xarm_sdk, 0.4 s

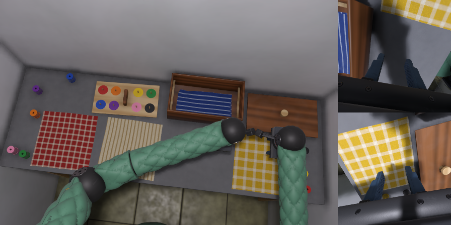R 582 -508 143, 8 -1 -100, 99 -15 9, 44. L 611 -317 143, 8 -1 -100, -99 14 -8, 44. Camera 363 -103 1288, 30 -1 -95, -2 -100 1
right.set_servo_cartesian([581.6, -507.6, 142.7, 175.1, 0.0, 81.6])
right.set_gripper_position(338)
left.set_servo_cartesian([610.5, -317.2, 143.3, -175.4, 0.3, -98.3])
left.set_gripper_position(337)

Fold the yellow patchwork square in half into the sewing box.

right.set_servo_cartesian([536.4, -572.7, 113.3, 177.9, 0.2, 81.1])
left.set_servo_cartesian([566.9, -379.9, 113.8, -177.9, 0.1, -98.6])
